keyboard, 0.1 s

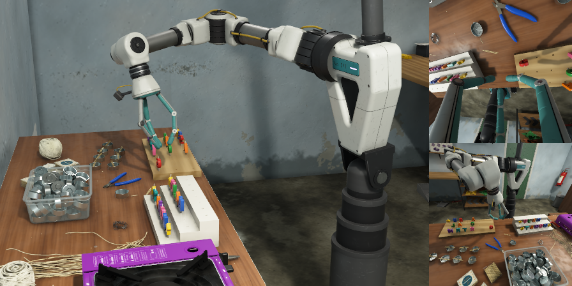R -154 519 1562, 29 94 -20, 51 2 86, 29, tips 0 -21 199, 18 11 199, -18 10 199. Base. Camera 647, 0 31 95, 100 0 0

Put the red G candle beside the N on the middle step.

> a3 f3 w13 e7
